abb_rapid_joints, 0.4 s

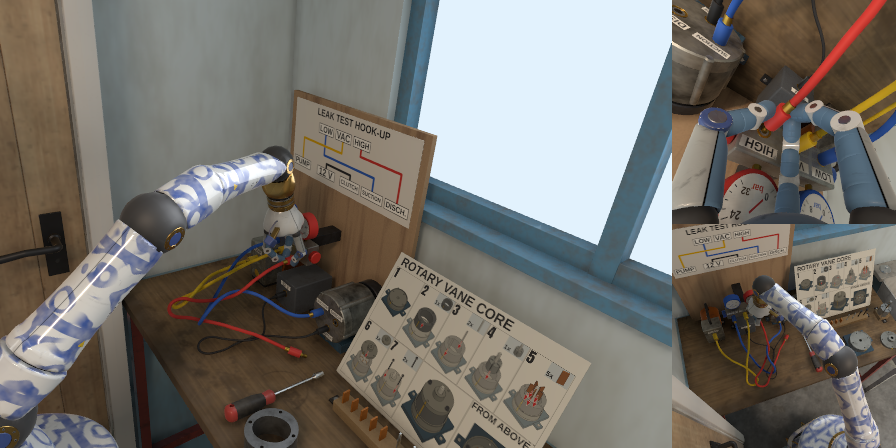R joints 6 42 26 53 -20 75 -74, 687 62 985, 23 1 -97, 2 100 2, 11, tips 0 -17 145, 11 9 144, 0 9 141. Torso joints 419. Base. Camera -35 -638 1536, 72 56 -41, 65 -75 10
MoveAbsJ [6.0,42.3,25.7,52.9,-19.6,74.6,-74.0], vmax, fine, tool0;
g_MoveTo 11.4;
Set_thumb [0.0,-17.5,145.5];
Set_index [11.1,8.9,144.1];
Set_middle [0.1,9.5,140.6];
Set_torso [419.0];
Set_base [0.0,0.0,0.0];

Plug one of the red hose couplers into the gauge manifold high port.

MoveAbsJ [5.7,43.3,25.6,51.0,-19.7,75.4,-74.3], vmax, fine, tool0;
g_MoveTo 25.3;
Set_thumb [0.0,13.7,125.1];
Set_index [-21.2,-12.0,114.4];
Set_middle [20.3,-11.7,116.9];
